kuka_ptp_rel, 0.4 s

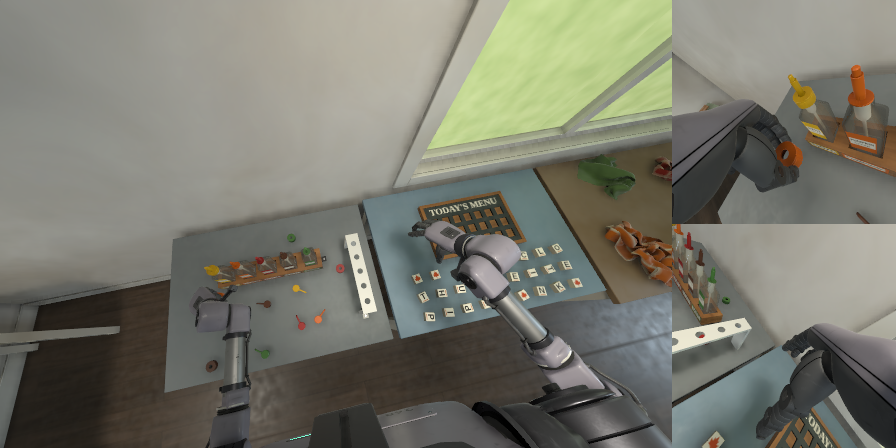R joints -27 41 131 35 -58 1, 350 -330 1092, 0 0 -100, 91 42 0, 96, tips 15 -12 123, 26 105 124, 5 106 125, -16 106 122, -40 102 103. L joints -18 7 97 -28 -60 67, 347 387 942, 1 0 -100, -60 -80 0, 30, tips 15 -23 124, 22 -68 125, 5 -68 125, -12 -43 56, -28 -41 50. Torso joints 702. Base. Camera 215 -11 1789, 35 -7 -93, -20 -98 0

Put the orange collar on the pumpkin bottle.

R: PTP_REL {A1 0.06, A2 -0.13, A3 0.00, A4 -0.02, A5 -0.09, A6 -0.08}
L: PTP_REL {A1 16.57, A2 -8.97, A3 -6.50, A4 -11.35, A5 -26.79, A6 20.18}
L: GRIP(15.4)
